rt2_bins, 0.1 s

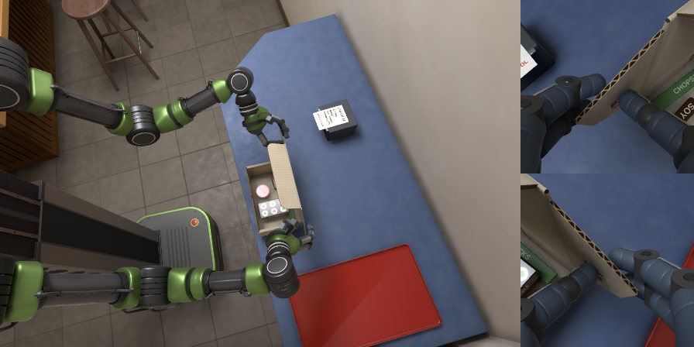R 683 -154 182, 61 34 -72, 65 -73 21, 12, tips 0 -15 145, 12 10 147, -12 17 147. L 681 159 181, 62 -33 -72, -64 -74 -21, 13, tips 0 17 145, 12 -10 147, -12 -16 147. Base. Camera 607 -314 1137, -2 35 -93, 98 -18 -9

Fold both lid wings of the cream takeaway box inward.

0 125 129 128 128 128 128 232 128 128 128 128 127 128 128 128 128 126 127 128 128 128 128 231 128 128 128 128 128 128 128 128 128 128 128 128
